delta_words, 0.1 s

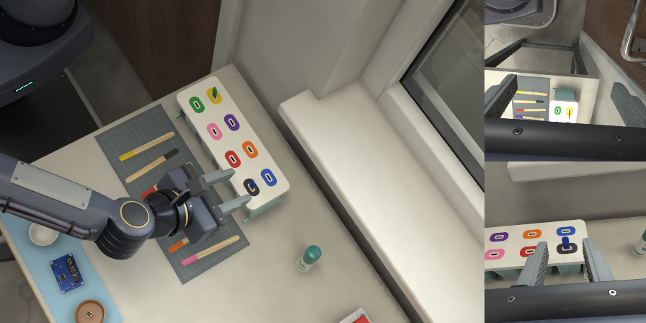R 110 1029 367, 74 48 47, 54 0 -84, 40. L -53 872 710, 0 100 0, 84 0 54, 110. Camera 1171, 11 92 37, 99 -12 0

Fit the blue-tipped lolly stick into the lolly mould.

R left 18 up 40 near 11 tipaway 0 L right 0 tipaway 0
